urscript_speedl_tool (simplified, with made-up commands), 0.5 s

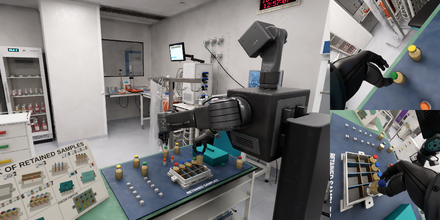R 202 473 1006, 0 100 0, -98 0 22, 18, tips 13 23 104, 20 53 106, 6 53 105, -8 35 52, -18 33 47. L 6 502 1211, 0 100 0, 30 0 -95, 29, tips 12 -19 105, 20 -60 105, 5 -61 106, -8 -34 55, -18 -33 50. Base. Camera 1515, 0 22 98, 100 -1 0

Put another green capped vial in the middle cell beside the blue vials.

right: speedl(in_tool([0.004, 0.003, 0.043, 0.00, 0.00, 0.00]), a=5)
right: rq_move(247)
right: set_thumb([0.000, 0.000, 0.000])
right: set_index([0.000, 0.000, 0.000])
right: set_middle([0.000, 0.000, 0.000])
right: set_ring([0.000, 0.000, 0.000])
right: set_little([0.000, 0.000, 0.000])
left: speedl(in_tool([0.000, 0.000, 0.000, 0.00, 0.00, 0.00]), a=5)
left: rq_move(164)
left: set_thumb([0.000, 0.000, 0.000])
left: set_index([0.000, 0.000, 0.000])
left: set_middle([0.000, 0.000, 0.000])
left: set_ring([0.000, 0.000, 0.000])
left: set_little([0.000, 0.000, 0.000])
set_base([0.000, 0.000, 0.000])
